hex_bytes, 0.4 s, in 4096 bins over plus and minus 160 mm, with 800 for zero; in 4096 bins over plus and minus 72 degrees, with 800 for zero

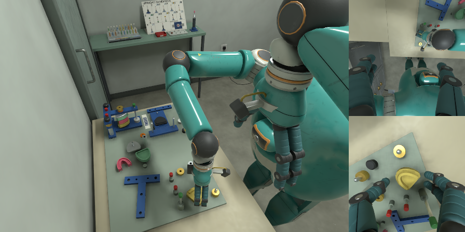R 73 650 351, 0 100 -1, -8 -1 -100, 73, tips 0 -46 145, 12 44 147, -12 44 147. L 155 301 248, 0 100 0, -30 0 95, 126, tips 0 75 145, 12 -74 147, -12 -74 147. Base. Camera 707, -2 66 75, 100 2 0

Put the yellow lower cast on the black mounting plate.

7C08029468107FD7D06C0800800800800800800800800800800800800800800800000800800800800800800800800800800800800
